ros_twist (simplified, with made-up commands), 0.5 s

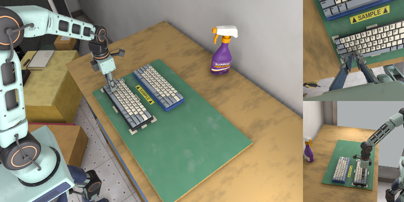R 421 198 1041, 0 0 -100, 0 -100 0, 16. Base. Camera 243 -511 1754, 30 56 -77, 83 -55 -8

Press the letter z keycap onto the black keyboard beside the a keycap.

twist: {linear: {x: -0.001, y: 0.001, z: -0.015}, angular: {x: 0.00, y: 0.00, z: 0.00}}
gripper: {position: 0.015}
cmd_vel: {linear: {x: 0.000, y: 0.000}, angular: {z: 0.000}}
